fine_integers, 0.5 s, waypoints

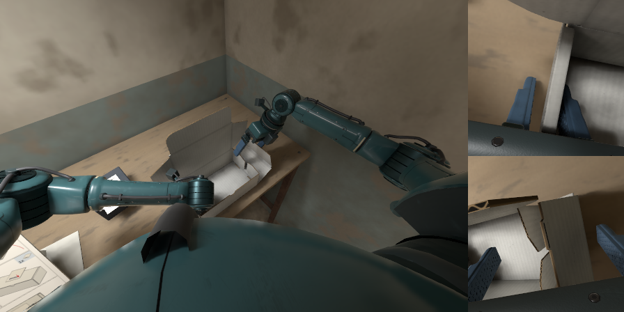R 505 -181 98, 13 39 -91, 38 -87 -32, 110. L 396 62 23, 40 28 -87, 41 -91 -10, 24. Base. Camera 100 -20 590, 61 -16 -78, -25 -97 0
50510,-18106,9830,-27066,-5017,-2860,11000,39598,6220,2275,-28048,-5642,-6840,2444,0,0,0

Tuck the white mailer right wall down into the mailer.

50158,-16807,5806,-26639,-4859,-3370,11000,39762,6833,855,-27686,-5654,-7220,2444,-4,-10,0
